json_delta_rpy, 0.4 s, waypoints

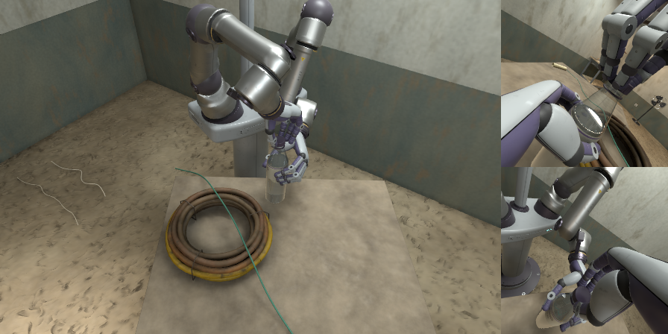R 472 -238 237, -1 0 -100, -24 97 1, 25, tips 15 31 136, 24 72 138, 6 73 138, -13 68 134. L 479 -252 129, 1 -94 -33, -100 -1 -1, 43, tips 17 -17 136, 25 -75 137, 5 -78 138, -15 -82 133. Camera 1031 -720 842, -59 41 -70, 57 82 0

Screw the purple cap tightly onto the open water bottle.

{"right": {"position": {"x": 2.2, "y": -2.1, "z": -3.5}, "rotation": {"roll": 0.0, "pitch": 0.1, "yaw": 0.0}, "grip": 0.09, "thumb": {"thumb_x": 4.0, "thumb_y": 18.0, "thumb_z": -5.0}, "index": {"index_x": -0.9, "index_y": -11.1, "index_z": -4.0}, "middle": {"middle_x": 0.0, "middle_y": -7.8, "middle_z": -3.1}, "ring": {"ring_x": -0.1, "ring_y": -0.1, "ring_z": 0.0}}, "left": {"position": {"x": 0.2, "y": 0.6, "z": -1.9}, "rotation": {"roll": 0.0, "pitch": 0.2, "yaw": 0.0}, "grip": 0.27, "thumb": {"thumb_x": 0.3, "thumb_y": -33.1, "thumb_z": -8.0}, "index": {"index_x": -1.8, "index_y": 19.4, "index_z": -6.0}, "middle": {"middle_x": 0.0, "middle_y": 10.6, "middle_z": -3.4}, "ring": {"ring_x": 0.0, "ring_y": 4.6, "ring_z": -0.9}}}
